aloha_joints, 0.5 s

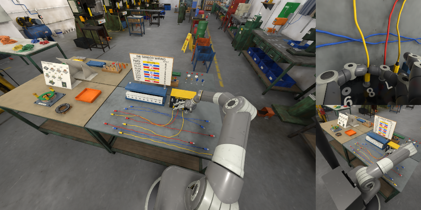R joints 18 70 34 69 -24 53 -104, 742 132 44, 2 42 -91, -3 91 42, 1, tips 0 -15 158, 30 94 177, 0 9 160, -30 95 176. Torso joints 842. Base. Camera 14 179 889, 64 19 -74, 29 -96 0
[0.310, 1.223, 0.596, 1.208, -0.411, 0.932, -1.808, 0.00, 0.000, -0.015, 0.158, 0.030, 0.094, 0.177, 0.000, 0.009, 0.160, -0.030, 0.095, 0.176, 0.842, 0.000, 0.000, 0.000]

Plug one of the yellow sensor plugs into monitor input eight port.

[0.306, 1.233, 0.598, 1.179, -0.414, 0.944, -1.819, 0.00, 0.000, -0.006, 0.153, 0.030, 0.095, 0.176, 0.000, -0.006, 0.151, -0.030, 0.094, 0.176, 0.842, 0.000, 0.000, 0.000]
